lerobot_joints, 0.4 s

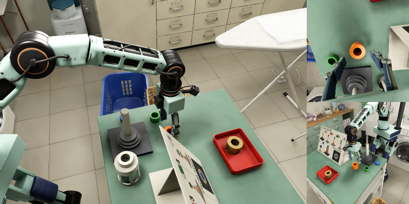R joints -30 52 -16 63 14 67 -10, 618 238 936, 0 1 -100, 42 -91 -1, 80. Torso joints 354. Camera 588 -320 1652, -3 69 -73, 100 2 -2
{"j1.pos": -29.8, "j2.pos": 51.9, "j3.pos": -15.7, "j4.pos": 63.1, "j5.pos": 14.1, "j6.pos": 66.7, "j7.pos": -10.4, "grip.pos": 58, "t1.pos": 353.9}

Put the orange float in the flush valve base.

{"j1.pos": -29.2, "j2.pos": 55.5, "j3.pos": -15.0, "j4.pos": 61.9, "j5.pos": 14.4, "j6.pos": 64.3, "j7.pos": -10.3, "grip.pos": 58, "t1.pos": 353.9}
